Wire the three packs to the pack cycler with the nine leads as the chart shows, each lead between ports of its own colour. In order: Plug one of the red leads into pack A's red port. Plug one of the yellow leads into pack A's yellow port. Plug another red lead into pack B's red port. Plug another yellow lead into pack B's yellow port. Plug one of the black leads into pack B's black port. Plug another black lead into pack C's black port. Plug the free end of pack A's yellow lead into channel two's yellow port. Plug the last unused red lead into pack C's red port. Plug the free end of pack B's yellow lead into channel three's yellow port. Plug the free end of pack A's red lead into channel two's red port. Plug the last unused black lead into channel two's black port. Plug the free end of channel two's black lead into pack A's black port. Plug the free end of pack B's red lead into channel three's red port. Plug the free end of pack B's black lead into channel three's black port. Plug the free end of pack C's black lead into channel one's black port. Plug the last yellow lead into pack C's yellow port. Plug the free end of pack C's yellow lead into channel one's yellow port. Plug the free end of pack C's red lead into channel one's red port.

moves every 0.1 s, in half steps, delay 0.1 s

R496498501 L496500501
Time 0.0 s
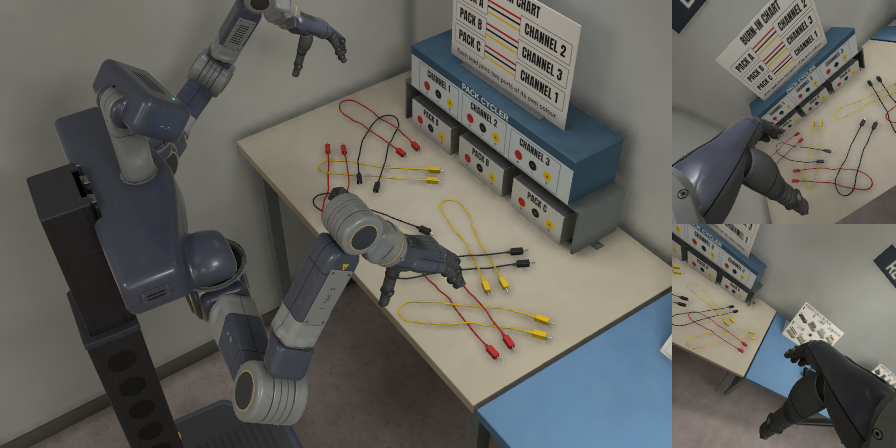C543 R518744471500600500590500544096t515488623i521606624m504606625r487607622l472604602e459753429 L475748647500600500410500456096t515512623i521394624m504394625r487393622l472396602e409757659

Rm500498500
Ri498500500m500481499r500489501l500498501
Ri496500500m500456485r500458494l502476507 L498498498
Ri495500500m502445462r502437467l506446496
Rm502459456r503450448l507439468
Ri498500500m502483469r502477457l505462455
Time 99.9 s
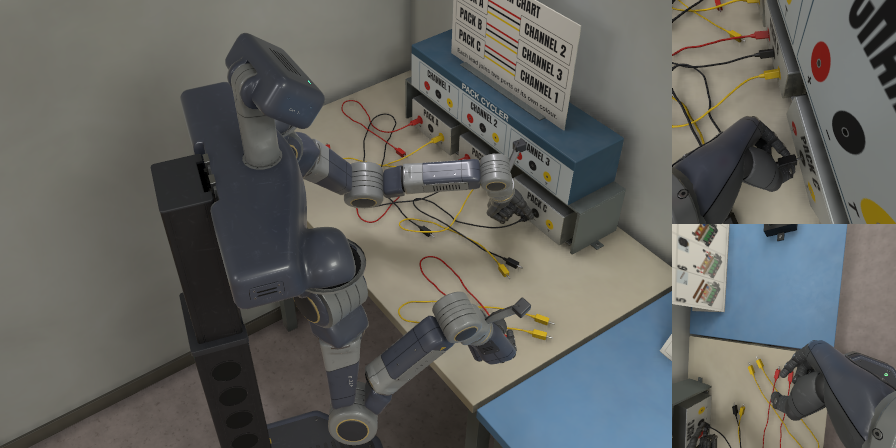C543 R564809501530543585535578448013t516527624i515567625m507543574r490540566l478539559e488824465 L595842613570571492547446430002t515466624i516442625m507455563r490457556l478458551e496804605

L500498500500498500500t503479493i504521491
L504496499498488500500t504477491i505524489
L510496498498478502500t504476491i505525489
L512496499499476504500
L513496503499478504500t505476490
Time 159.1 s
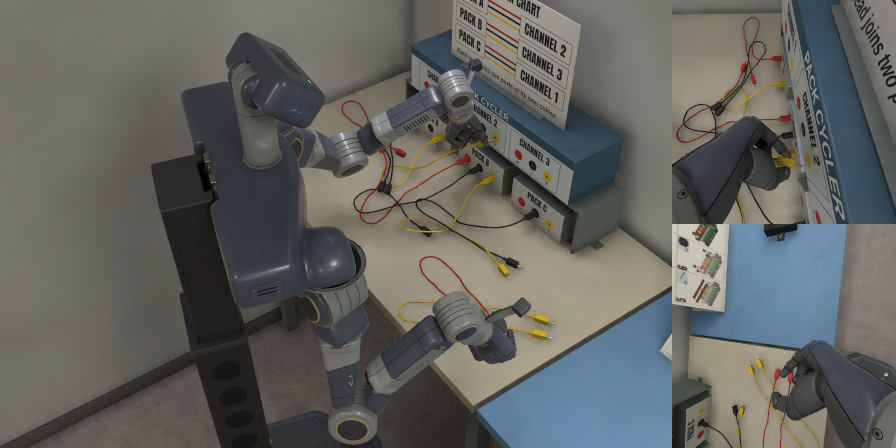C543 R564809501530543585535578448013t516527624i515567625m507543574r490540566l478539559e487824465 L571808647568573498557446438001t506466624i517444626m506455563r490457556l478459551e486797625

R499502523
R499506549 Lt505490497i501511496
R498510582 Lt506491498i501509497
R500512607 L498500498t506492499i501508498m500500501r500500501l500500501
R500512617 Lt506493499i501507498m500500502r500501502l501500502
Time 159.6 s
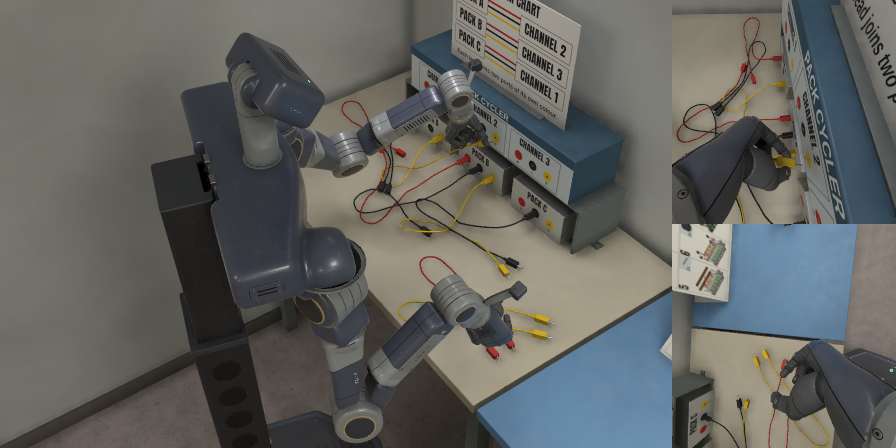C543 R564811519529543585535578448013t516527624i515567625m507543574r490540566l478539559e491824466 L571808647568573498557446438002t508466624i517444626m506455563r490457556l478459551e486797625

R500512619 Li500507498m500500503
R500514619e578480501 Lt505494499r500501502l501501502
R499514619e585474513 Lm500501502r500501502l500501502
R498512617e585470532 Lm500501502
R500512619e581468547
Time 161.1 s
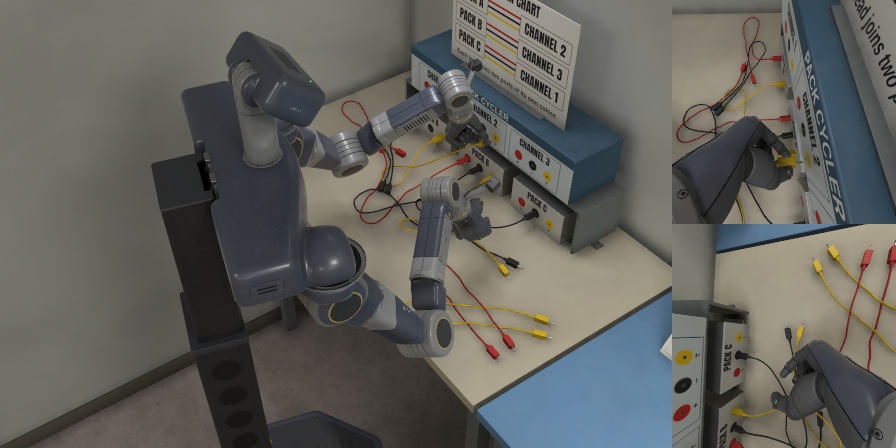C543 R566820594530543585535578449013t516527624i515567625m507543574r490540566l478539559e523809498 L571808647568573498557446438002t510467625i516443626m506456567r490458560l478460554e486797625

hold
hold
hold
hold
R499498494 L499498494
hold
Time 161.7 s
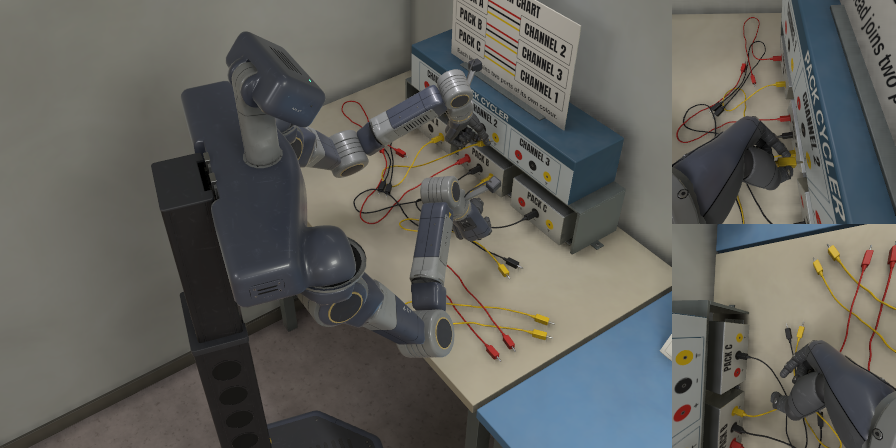C543 R566820594530543585535578449013t516527624i515567625m507543574r490540566l478539559e523809498 L571808647568573498557446438002t510467625i516443626m506456567r490458560l478460554e486797625

hold
hold
hold
hold
hold
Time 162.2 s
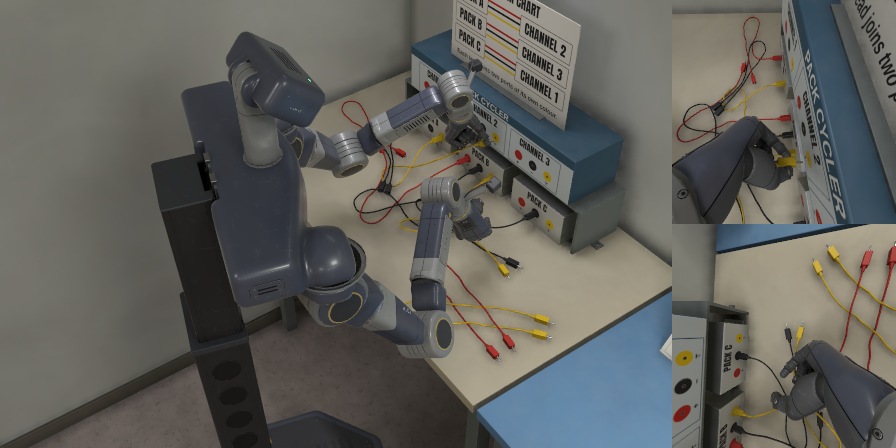C543 R566820594530543585535578449013t516527624i515567625m507543574r490540566l478539559e523809497 L571809647568573498557446438002t510467625i516443626m506456567r490458560l478460554e486797625

L499496496503494495500
L499496496505488493500
L501498496505486493500
L502496498506486492500
L501496496506486492500
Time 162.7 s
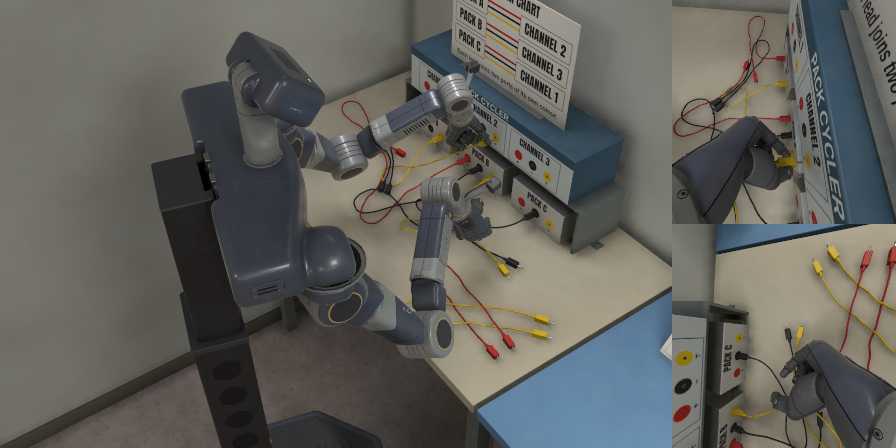C543 R566820594530543585535578449013t516527624i515567625m507543574r490540566l478539559e523809497 L571808647571570506559445441002t510467625i516443626m506456567r490458560l478460554e486798623

L499498496505488493500
L499498496503492495500
hold
hold
hold
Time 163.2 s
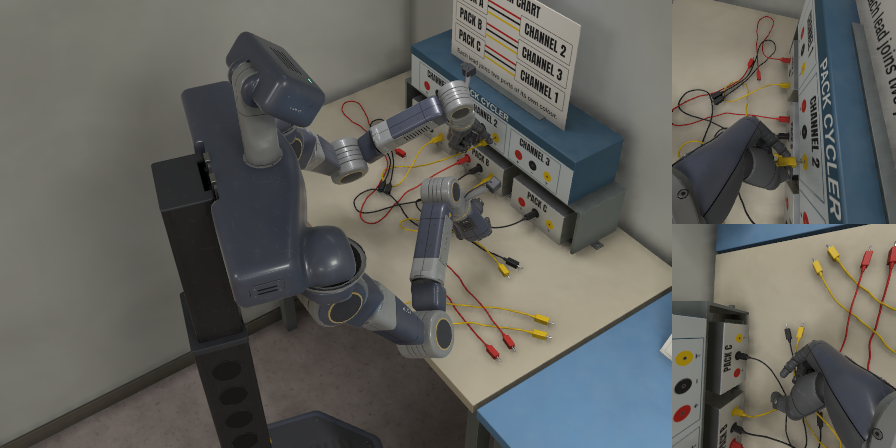C543 R566820594530543585535578449013t516527624i515567625m507543574r490540566l478539559e523809497 L572808647573567514561444444002t510467625i516443626m506456567r490458560l478460554e486800622

hold
hold
hold
hold
hold
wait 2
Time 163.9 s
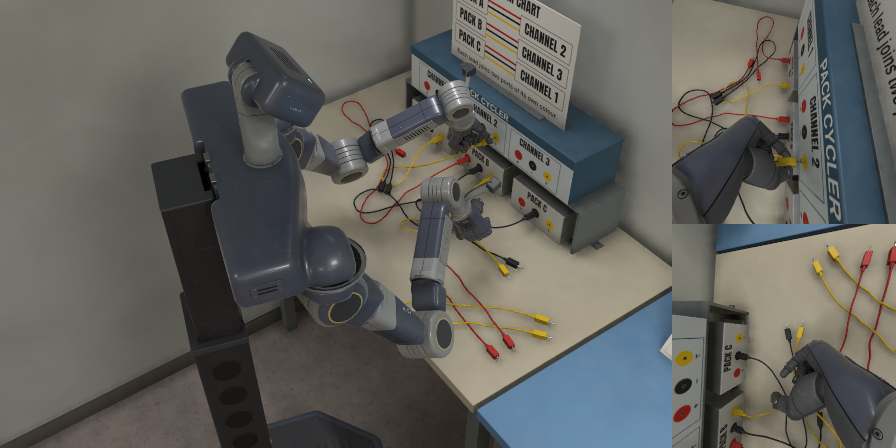C543 R566820594530543585535578449013t516527624i515567625m507543574r490540566l478539559e523809497 L572808647573567514561444444002t510467625i516443626m506456567r490458560l478460554e486799622

hold
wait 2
L500498500
L502498502
L507498503
L509498504
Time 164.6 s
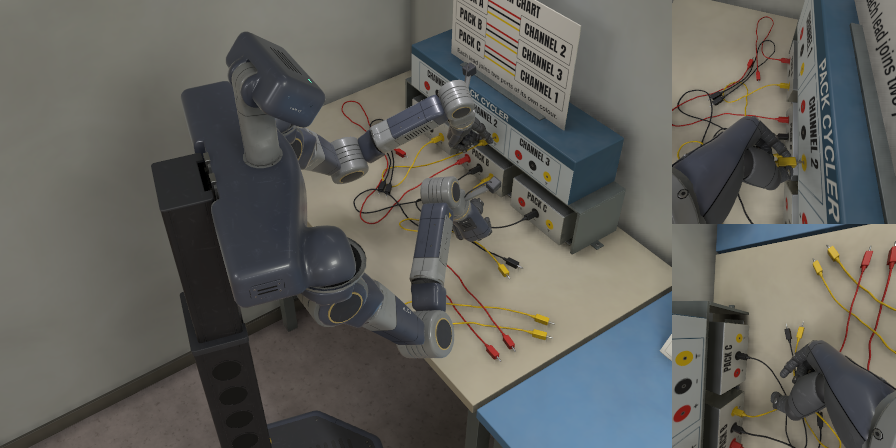C543 R566820594530543585535578449013t516527624i515567625m507543574r490540566l478539559e523809497 L572808648573567514561444444002t510467625i516443626m506456567r490458560l478460554e486799622

hold
Lt505492499m500500501l501500501
hold
Lt505492498i502509497
Lt505491497i502510497m500500499l500500499
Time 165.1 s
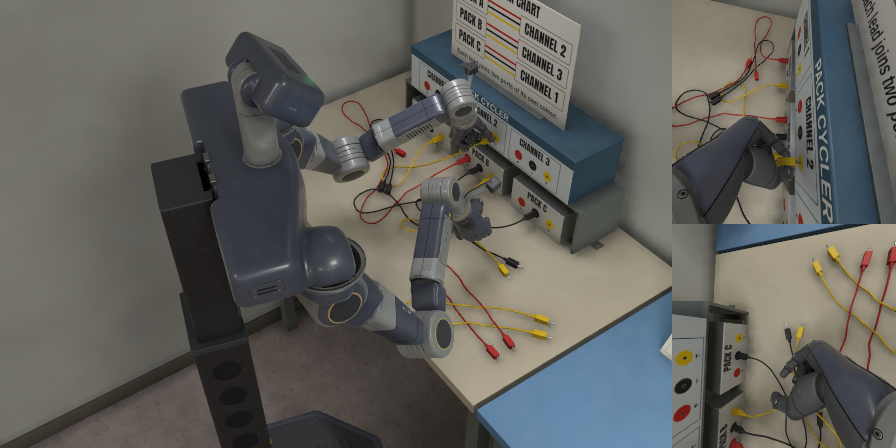C543 R566820594530543585535578449013t516527624i515567625m507543574r490540566l478539559e523809497 L573808648573567514561444444002t511467625i516443626m506456568r490458560l479460555e487798622

Lt505490498i502511497r499500499
Lt504489497i501512496m500499498r499500498l500500498
Lm500499498r500499498l500499498
Lr500499498
Lm500500498
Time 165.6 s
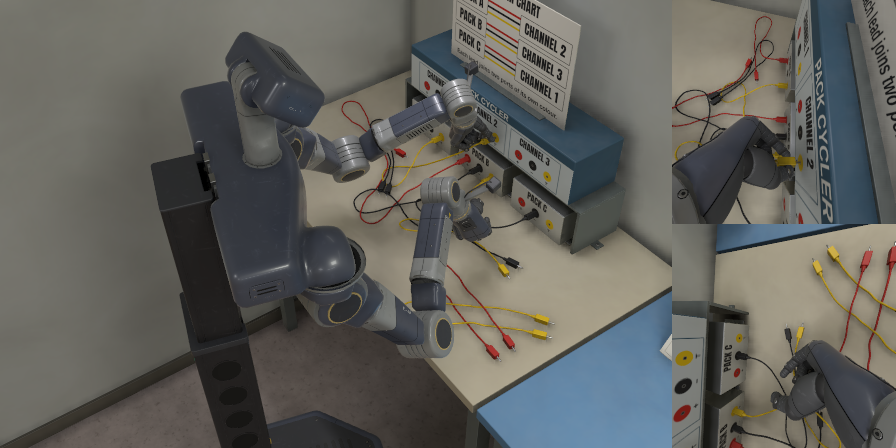C543 R566820594530543585535578449013t516527624i515567625m507543574r490540566l478539559e523809497 L573808648573567514561444444002t511466625i516443627m506455566r490458559l478459553e487798622

hold
hold
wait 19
L505496497498488502500t504487496i502514495
L511496495498478502500t505479493i504522491m500500501
L514494497498476502500t507472489i506529487m501500500e532476497
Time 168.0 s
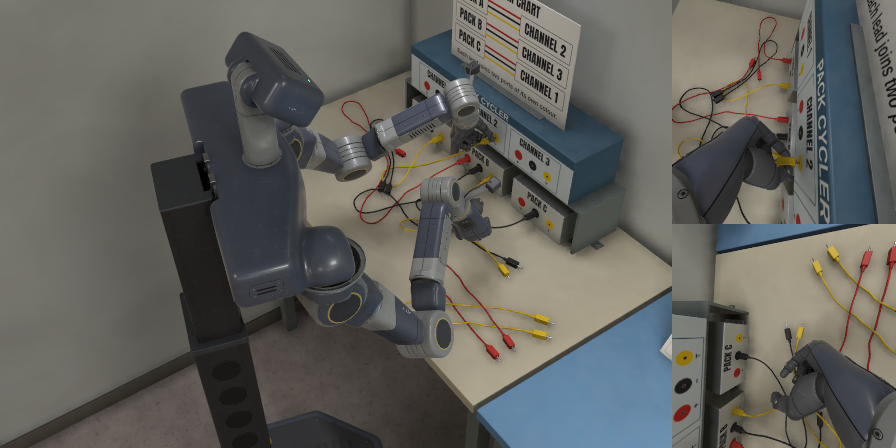C543 R566820594530543585535578449013t516527624i515567625m507543574r490540566l478539559e523809497 L574808648572568517565444448002t511466624i516443626m506455565r490458558l478459552e489798622

L514496499499478504500i506530486m500500499r500500499l500500499
L517496502501480504500t508473489
L517496504500482502500m500500498r500499498
L516496507500488500500
L514494507
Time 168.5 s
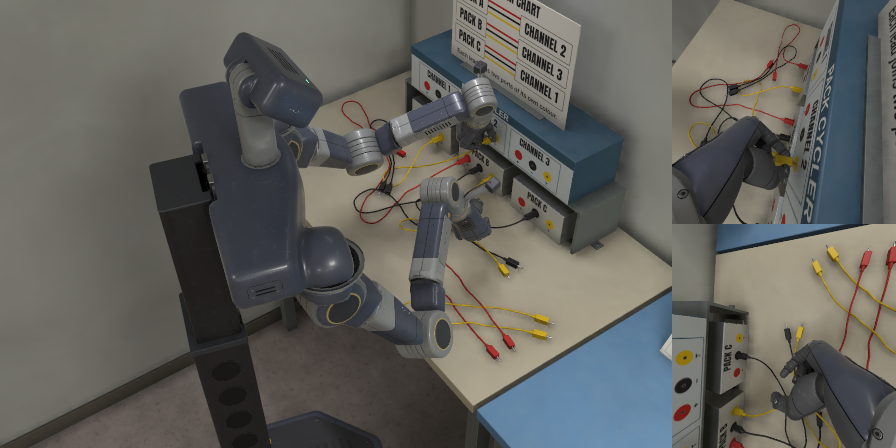C543 R565820594530543585535578449013t516527624i515567625m507543574r490540566l478539559e523809498 L575807649564571529576447462000t506462623i516442627m507455563r490457557l478459551e496792621

L513496503
L515498501
L515500501
L515500503
L513500505
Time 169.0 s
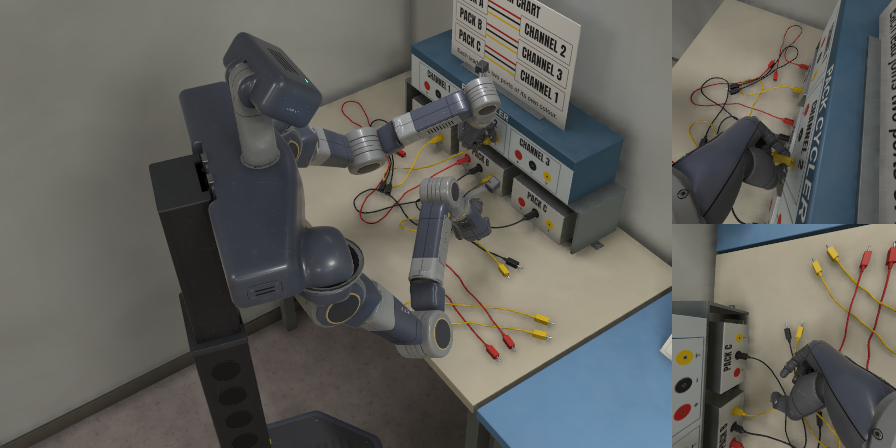C543 R565820594530543585535578449013t516527624i515567625m507543574r490540566l478539559e523809498 L576807649564571530576447463000t504460622i516442627m507455563r490457556l478459551e498791620

L512500506
L513496505
L513494503
L515496503
L516496500
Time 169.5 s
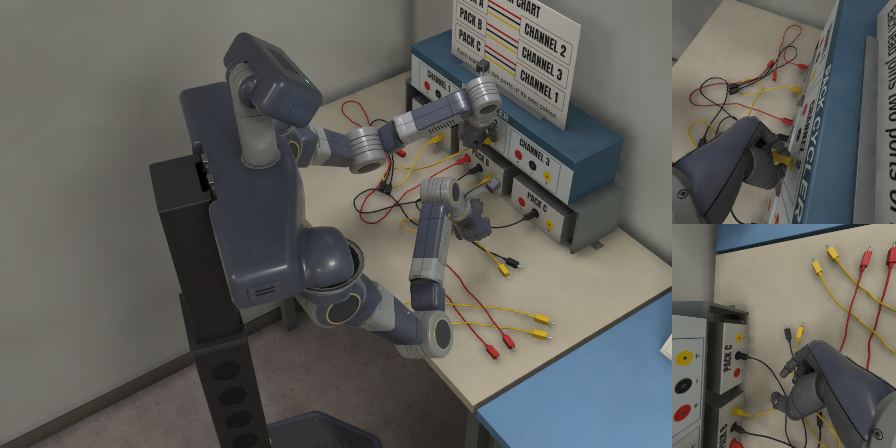C543 R565820594530543585535578449013t516527624i515567625m507543574r490540566l478539559e523809498 L577807650564571530577447463000t503459621i516441627m507455563r490457556l478459551e498791620

L516498500
R502500498 L515502501t514480493l500499500
L508500498503510495500
L499500494503518493500
L494500491501518494500
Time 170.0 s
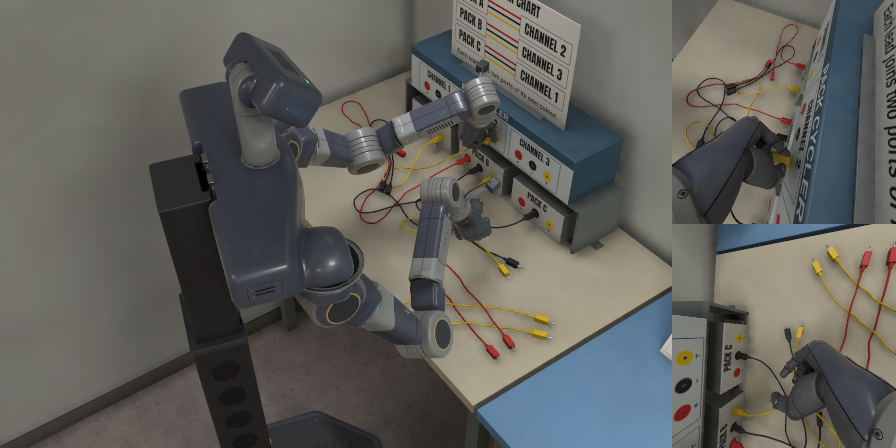C543 R566820594530543585535578449013t516527624i515567625m507543574r490540566l478539559e523809497 L577807650566570528574446460000t503459621i516442627m507455563r490457556l478458551e497791620

L489500488501516496500
L491498488
L495496489500504500500t511476491i505529487
hold
hold
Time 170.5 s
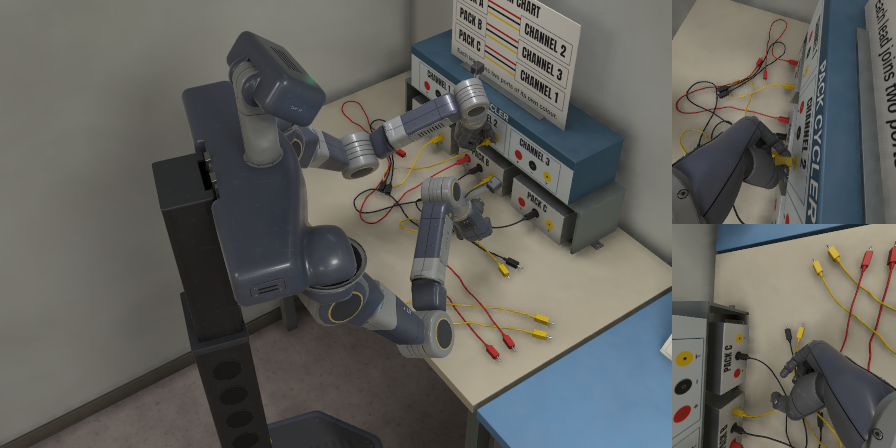C543 R566820594530543585535578448013t516527624i515567625m507543574r490540566l478539559e523809497 L576808649569568523569445453000t505462623i516443627m507455563r490457556l478458551e493795621

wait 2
L497496497500500500500
Lt510475490
hold
L499498494t512474490i505530486
L497498497500500500500
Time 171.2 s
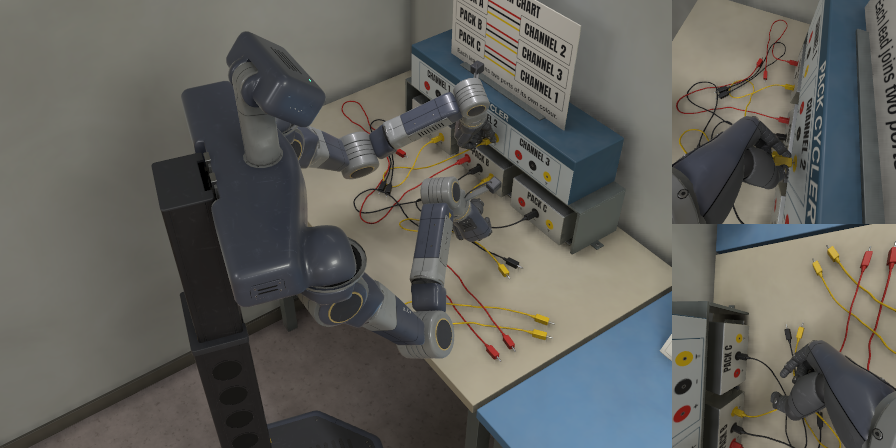C543 R566820594530543585535578449013t516527624i515567625m507543574r490540566l478539559e523809497 L575808649569568523569445454000t505462623i516443627m507455563r490457556l478458551e493795621

hold
hold
hold
Li505530486
Lt512478492i504526488m500500501r500501501l501501501
Lt511492497i501511495m499501505r500502503l500500502
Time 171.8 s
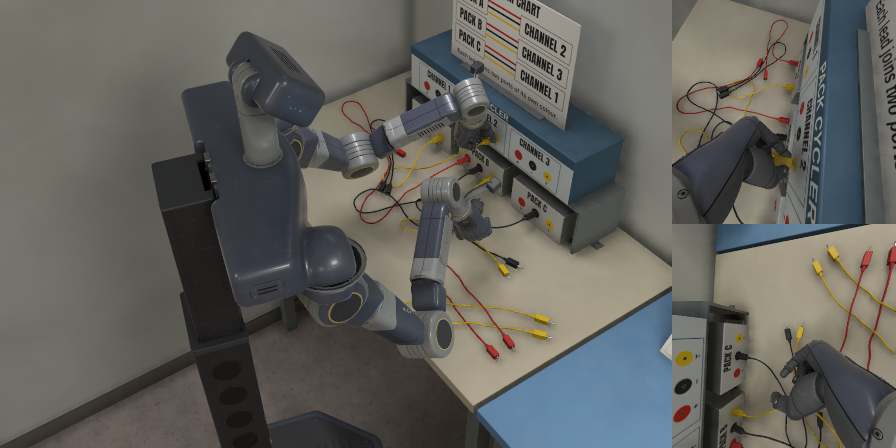C543 R566820594530543585535578449013t516527624i515567625m507543574r490540566l478539559e523809497 L575808649569568523570445454000t505463623i517444627m507455563r490457556l478458551e493795621

Lt510506500i499494498m499501509r500501505l501503505
Lt509509501i498489499m499499508r500502508l500502504
Lt509509501i498489499m500500505
Lt504507501i499492500m500501503r500501504l500500502
Lt502503501i500498500m500500501r500500502
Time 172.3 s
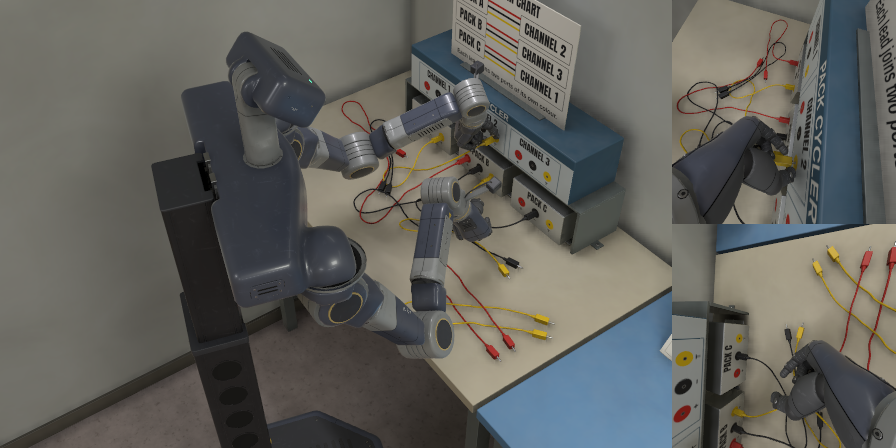C543 R566820594530543585535578449013t516527624i515567625m507543574r490540566l478539559e523809497 L575808649569568523569445454012t514471624i515434625m506456572r490460565l478460556e493795621

L500498500t502503501m500500501l501500502
L500498498500508500500m500500501l501500502
L499500494502522500500
L497502495502534500500
L492502500502542500500t500501500l500500501
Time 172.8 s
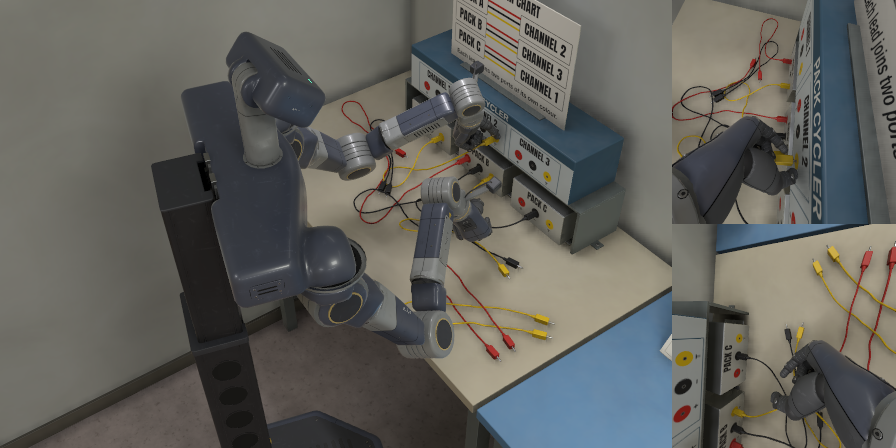C543 R566820594530543585535578449013t516527624i515567625m507543574r490540566l478539559e523809497 L575808648572568515564445445015t516474625i515432625m506457574r490460566l479461559e491796622

L492502502502542500500t499499500
L494502501502536500500
L498502498502522500500
L499498496500508498500
L498498498500502500500
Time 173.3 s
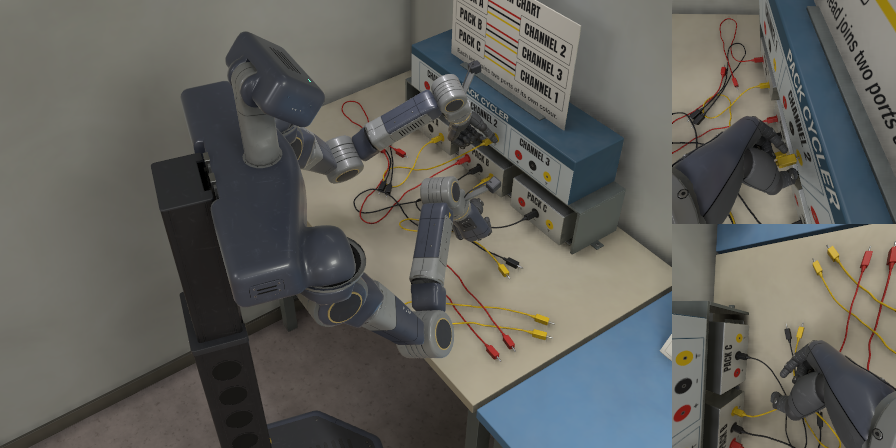C543 R566820594530543585535578449013t516527624i515567625m507543574r490540566l478539559e523809497 L574809648573568494544446428014t515473625i515432625m506457574r490460566l479461560e483800624

L498498498e497494507
hold
hold
Lt500498500
L497498497t500494500i500504500
hold
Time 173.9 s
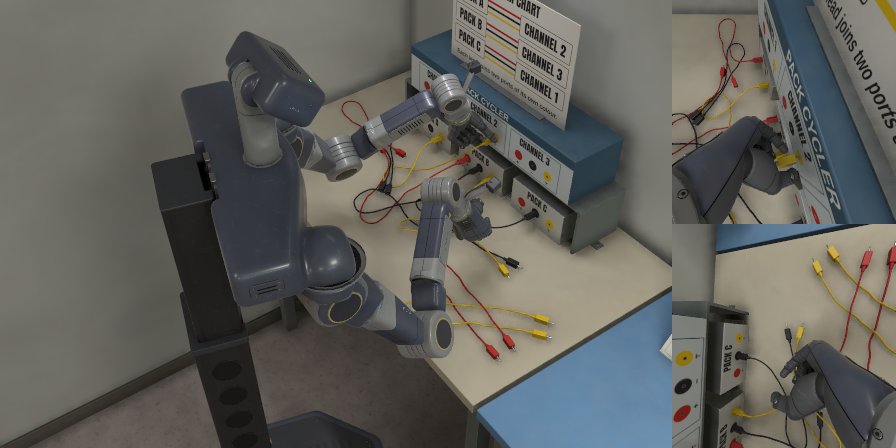C543 R566820594530543585535578449013t516527624i515567625m507543574r490540566l478539559e523809497 L574809648573568494544446428013t515472625i515433625m506457574r490460566l479461560e483799625

L497498497t500495500i500504500
Lt499495500i500504500
Lt499495500i500504500
Lt499495500i500505500
Lt500500499i500503500
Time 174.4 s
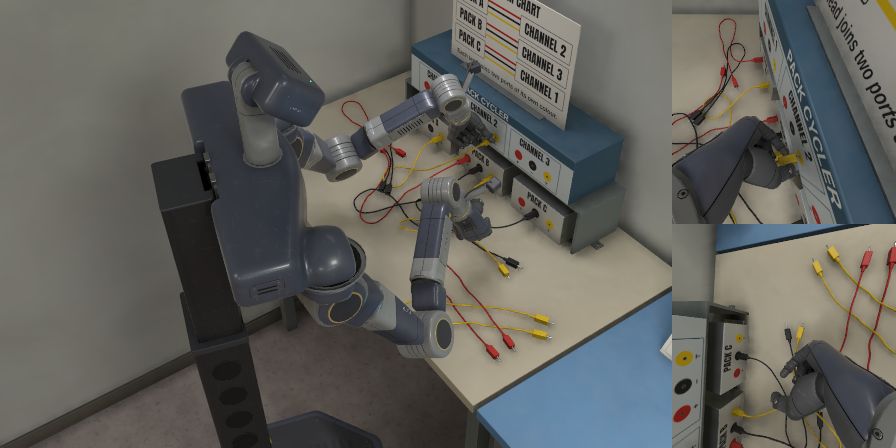C543 R566820594530543585535578449013t516527624i515567625m507543574r490540566l478539559e523809497 L574809648573568494544446428003t515466625i515438625m506457574r490460566l479461560e482799625

Lt501492497i501507498m500500499r500500499l500500499
Lt501485494i502513495m500500497r500500497l500500497
Lt502479493i503517493l501500497
Lm500500497r500500497
Lt502481493m500500497r500500497l501499498
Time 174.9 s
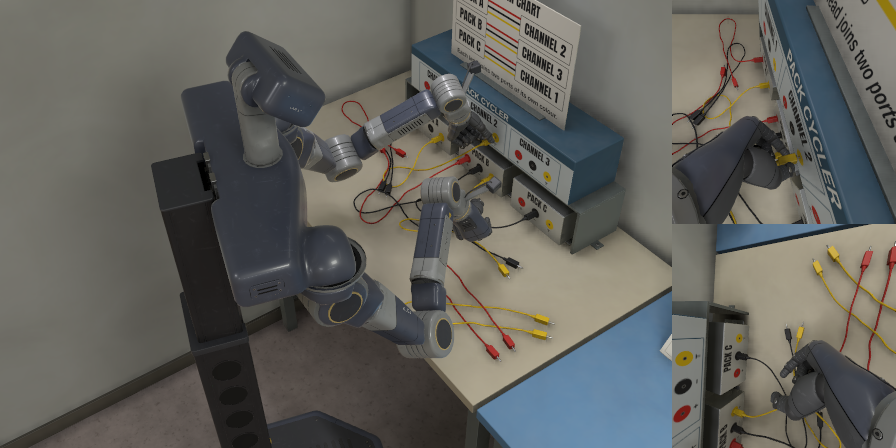C543 R566820594530543585535578449013t516527624i515567625m507543574r490540566l478539559e523809497 L574809648573568494544446428001t515464624i516440625m506456572r490460564l479461557e482799625

Lm500500497l501500498
Li503517493m500500497r500500497l500500498
Lm500500497r500500497l500500498
hold
Lm500500497r500499497l500499498
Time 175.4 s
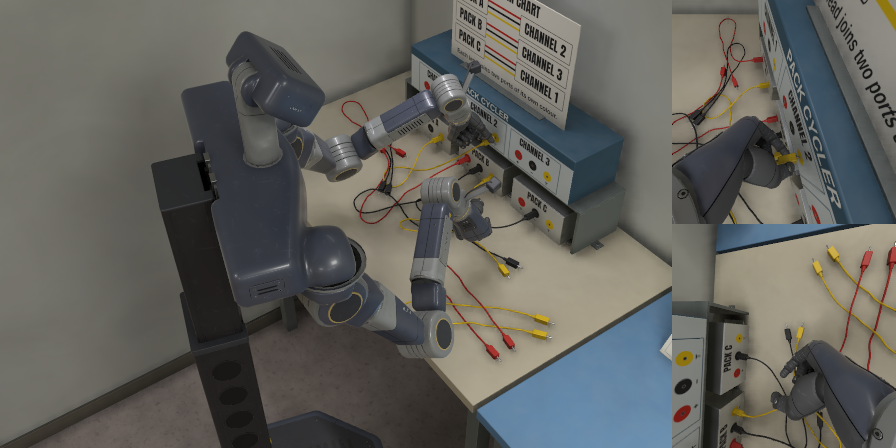C543 R566820594530543585535578449013t516527624i515567625m507543574r490540566l478539559e523809497 L574809648573568494544446428000t515463624i516440625m506456567r490460559l479460554e482799625

hold
L497498497500498500500t502479492i504520492m500500497l500499498
L501496496498488500500t502476490i504523490m500499498r499499499
L505494495498478502500i504524490m500499498l500499499
L509492496499478504500t503476490i501524489r500498499
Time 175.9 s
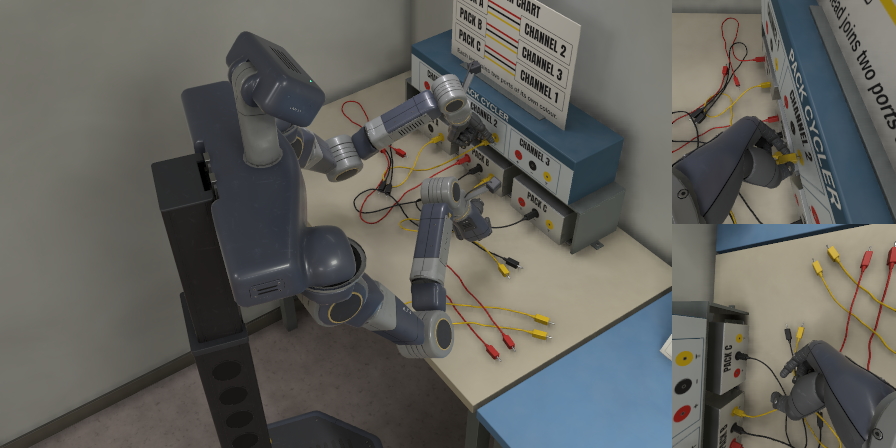C543 R566820594530543585535578449013t516527624i515567625m507543574r490540566l478539559e523809497 L574809648573568496547446431000t515463624i520440625m506456564r490459557l478459551e483799624

L512494499501480504500
L510496500501480504500
L511496502500482502500t509477490
L511496504500488500500
L512496506
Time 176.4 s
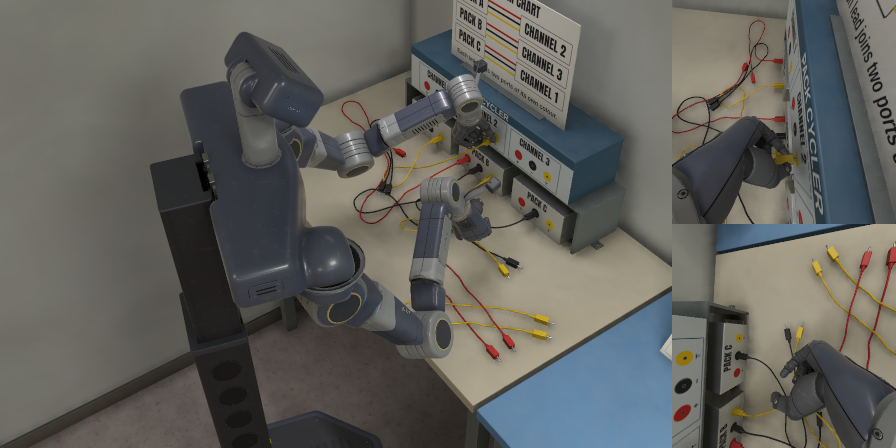C543 R565820594530543585535578449013t516527624i515567625m507543574r490540566l478539559e523809497 L576808648569571510563448442000t510461623i515439625m507455563r490457556l478458551e491795623

L512498506
L513498503t511479491
L513500503
L513504505
L512502508t513480492i505525490
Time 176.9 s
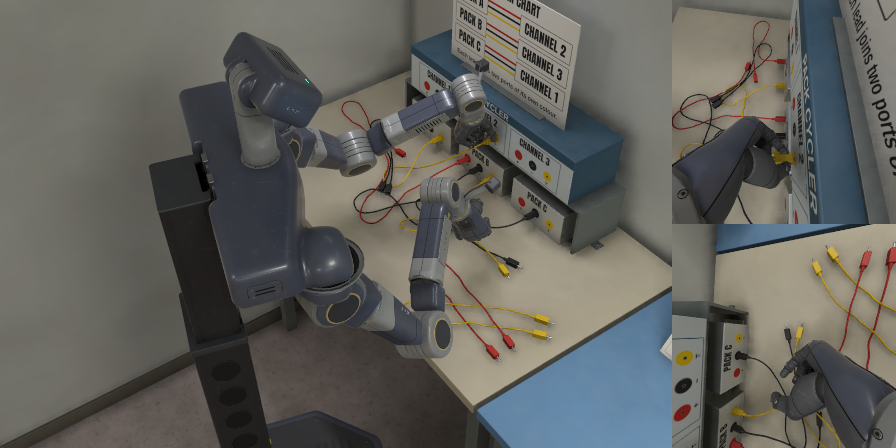C543 R565820594530543585535578449013t516527624i515567625m507543574r490540566l478539559e523809497 L576808649569572511564448443000t510460623i515438625m507455563r490457556l478458551e492794623

L508500508
L508496506
L510496506
L513496505
L515496503
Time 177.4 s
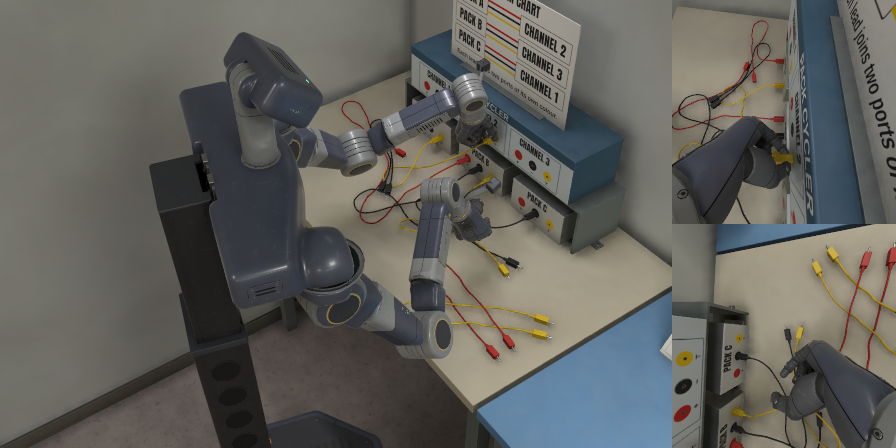C543 R566820593530543585535578449013t516527624i515567625m507543574r490540566l478539559e523809497 L577808649569572511563448443000t511460623i515438625m507455563r490457556l478458551e493794623

L515500503
L513502505502502498500t514480492
L504502501501510496500t507479491
L498500498501516496500
L491500496501518496500
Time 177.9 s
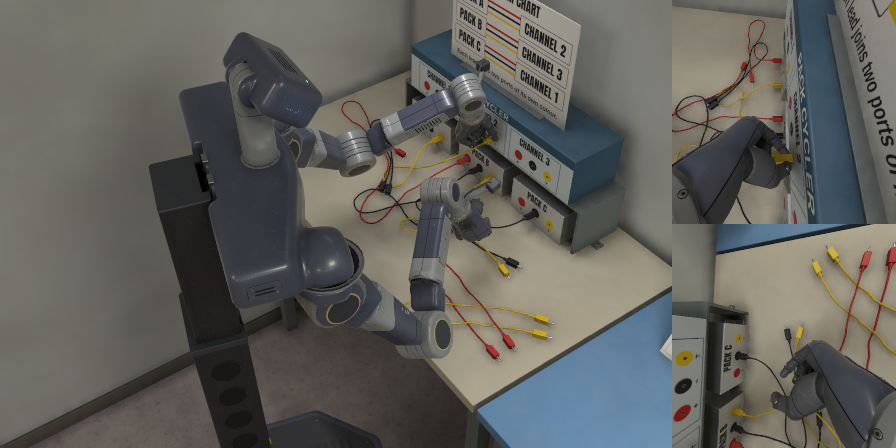C543 R566820594530543585535578449013t516527624i515567625m507543574r490540566l478539559e523809497 L577808649570571507559447440000t511461623i515438625m507455563r490457556l478458551e491795623

L488500491501516496500e473514508
L488500491
hold
Lt502477490
hold
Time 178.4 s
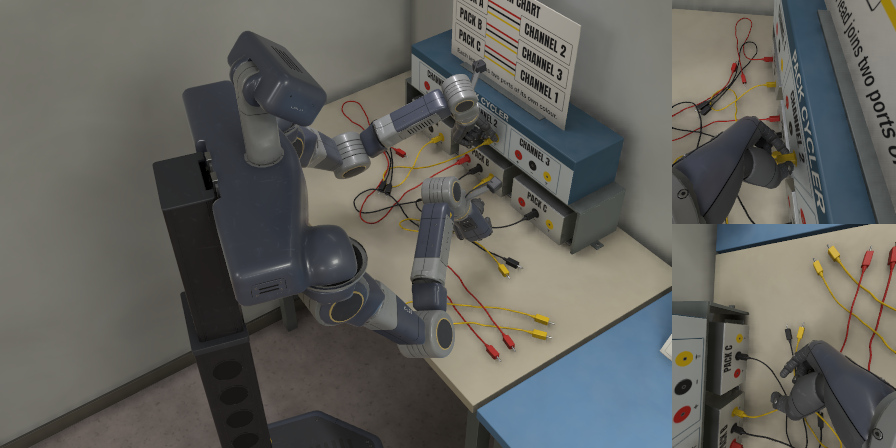C543 R566820594530543585535578448013t516527624i515567625m507543574r490540566l478539559e523809497 L576808649572569503554446435000t515462624i516439625m507455563r490457556l478458551e487797624

L497496497500500500500
hold
hold
L495498495
L497498497
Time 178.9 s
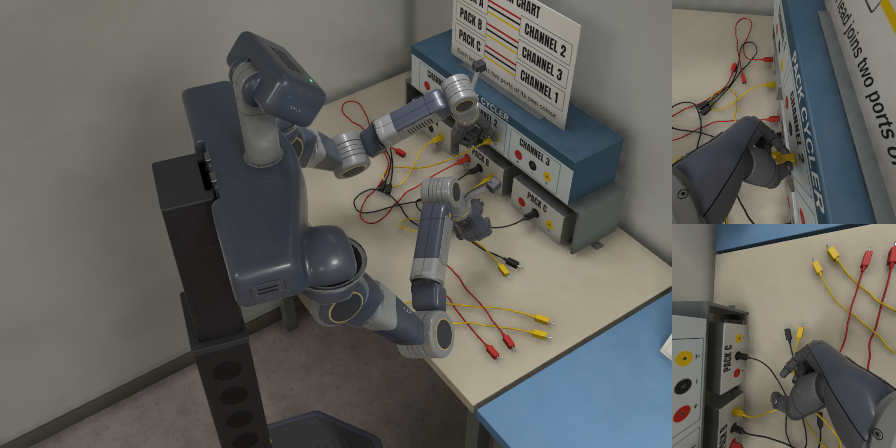C543 R566820594530543585535578448013t516527624i515567625m507543574r490540566l478539559e523809497 L576808649572569503554446435000t514461623i516439625m507455563r490457556l478458551e487797624

hold
hold
hold
L497498497
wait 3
Lt502477490
Lt501487495i502514495
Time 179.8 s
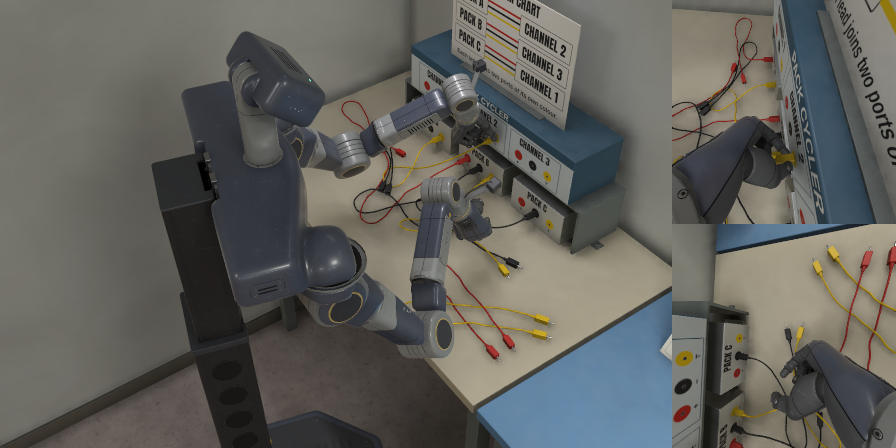C543 R566820594530543585535578449013t516527624i515567625m507543574r490540566l478539559e523809497 L576808649572569503554446435000t513461623i516439625m507455563r490457556l478458551e487797624

L492498492t500499500i500501500
Re493504506 L490498490t500501500i500499500
L492498492t500502500i500498500
Lt500503499i500497499
Lt500508500i499494500m500500502r500501502l500501501
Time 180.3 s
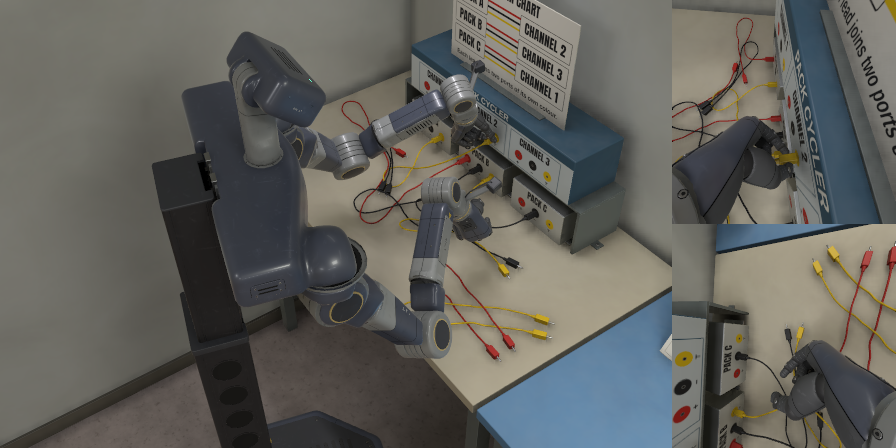C543 R566820594530543585535578448013t516527624i515567625m507543574r490540566l478539559e522810498 L575808648572569503554446435003t513464624i516436626m506455563r490457556l478458551e487798624

Lt501508501i499495500m500501506r500502504l500502504
Li499498500r500501503l501503504
Li500502500m500500506r500501506l501501505
R497498497e493502504 Lt501502500i500502500m500500502
R497496486e489508498 L495494497m500500502r500501504l500500503
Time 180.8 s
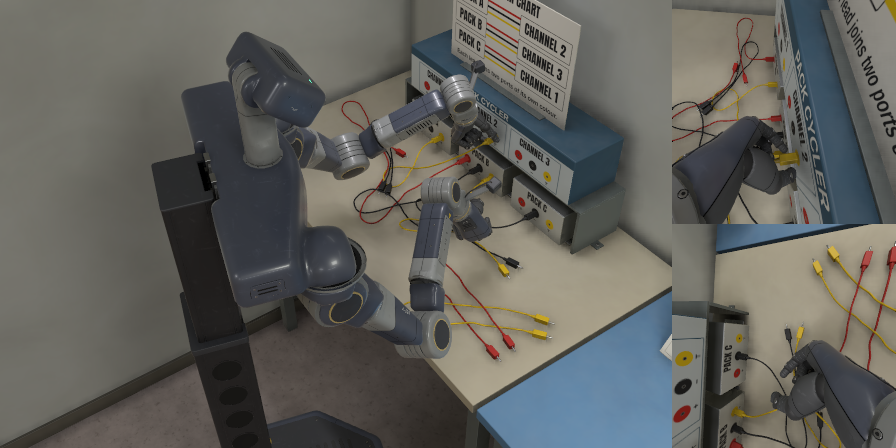C543 R566820594530543585535578449013t516527624i515567625m507543574r490540566l478539559e522809498 L575808648572569503554446435013t514472625i515432625m507456569r490459560l479461555e487798624

R498494464 L489488496m500500502
R499492434 L480480494500502500500r500500502l500500502
R499486404 L472470492m500500502
R496484384 L470468476504512501500m500500502
R497484378 L477474446509530502500
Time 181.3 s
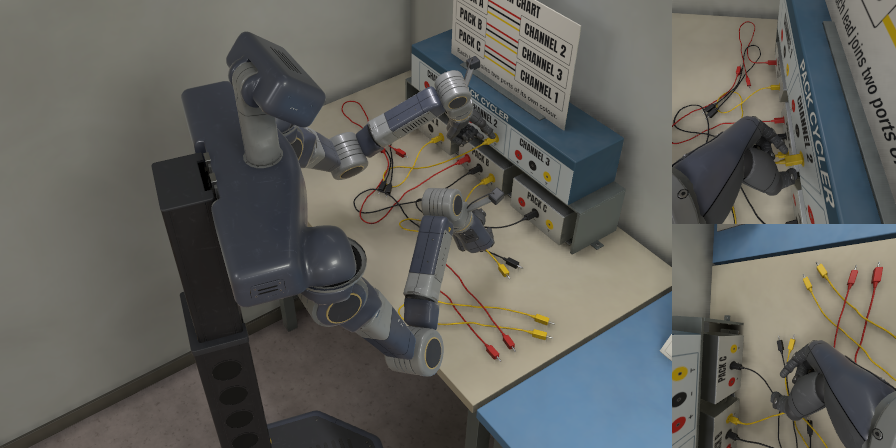C543 R565817577530543585535578449013t516527624i515567625m507543574r490540566l478539559e514817486 L571803647572569501553446434014t515473624i515433626m507456572r490460565l478461559e485798625

R497484378e448526444 L487482417513546503500m500500502e485510499
R497484380e446520451 L495486399517558504500e485508499
R497484380 L499488387519564504500e491508496
R497486378 L500492383519562502500e498510490
R497486378498500500500 L500494381518556500500e502508489
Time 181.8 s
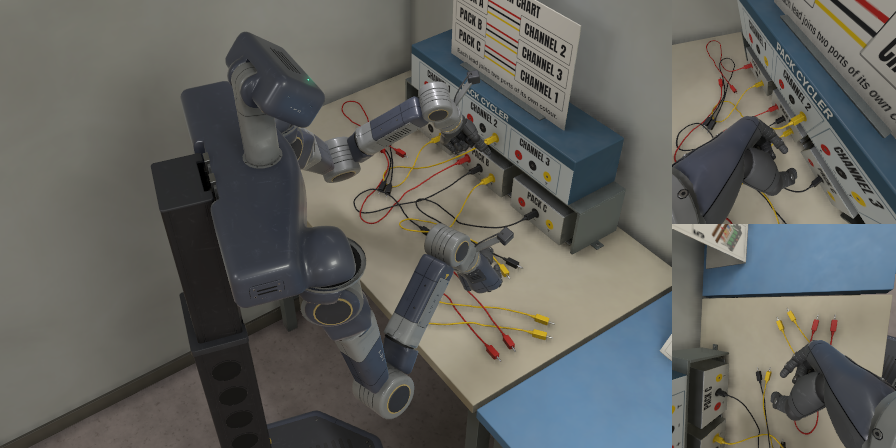C543 R565814547530543585535579449013t516527624i515567625m507543574r490540566l478539559e500823476 L568799624566572480520458411014t515473624i515433626m507456574r490459566l478461559e482800624

R497484380 L500496381516552496500e506506490
R497484380 L500498383514552497500e510504490
R497484380 L498498384514550497500e516502488
R498486394 L500498383513550495500e520498487
R498490418 L500498383513550495500e524496486
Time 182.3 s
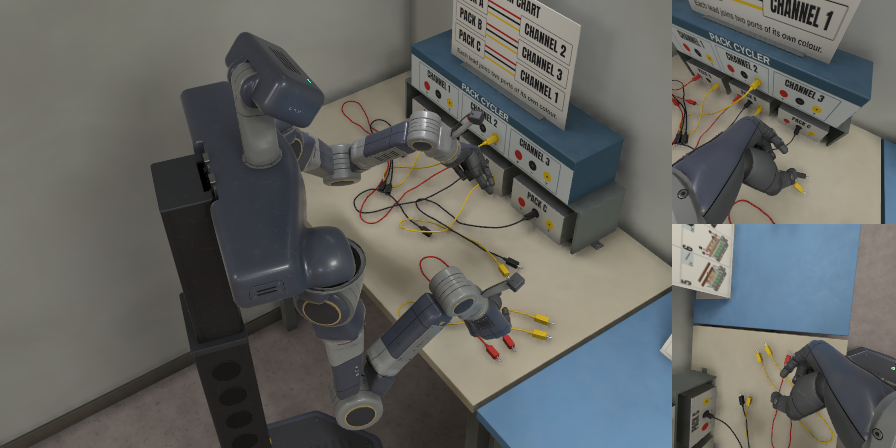C543 R564809513530543585534578448013t516527624i515567625m507543574r490540566l478539559e488825473 L567799591552576462471473408014t515473624i515433626m507456574r490459566l478461559e484802621

R497492449 L498502385513550493500e524496486
R497496478 L499514389512548491500e517500486
L500534400510544491500e505508485
L499562414508538492500e484522483
L497582425506536492500e470532484
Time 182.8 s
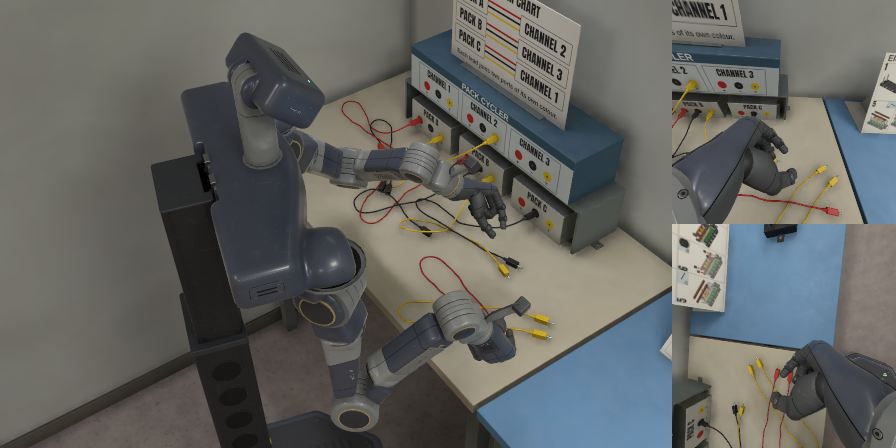C543 R563808501530543585535578448013t516527624i515567625m507543574r490540566l478539559e489825472 L567803559537579451432487428014t515473624i515433626m507456574r490459566l478461559e489802617

L498590429506534492500e468530485
L499592431506534492500e474524483
L499594431506534492500e480520484
L499588441505528493500e486516485
L499576459503518495500e489514486
